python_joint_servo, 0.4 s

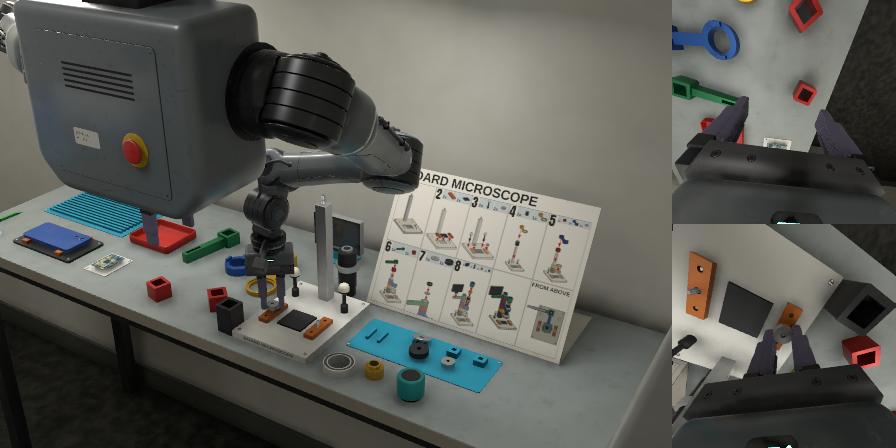R joints 57 -1 -100 79 -74 -31 131, 323 66 41, 0 0 -100, -61 79 0, 24. L joints 86 67 -121 123 -61 -20 -130, 315 326 139, 0 0 -100, -100 3 0, 94. Torso joints 511. Base. Camera -789 -844 914, 74 50 -44, 55 -83 -2
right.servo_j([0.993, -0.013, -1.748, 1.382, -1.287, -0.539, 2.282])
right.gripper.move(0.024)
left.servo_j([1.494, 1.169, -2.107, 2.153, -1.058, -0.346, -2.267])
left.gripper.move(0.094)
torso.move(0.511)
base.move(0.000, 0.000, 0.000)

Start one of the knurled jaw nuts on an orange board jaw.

right.servo_j([1.019, -0.020, -1.786, 1.387, -1.263, -0.509, 2.240])
right.gripper.move(0.039)
left.servo_j([1.492, 1.167, -2.107, 2.151, -1.056, -0.346, -2.268])
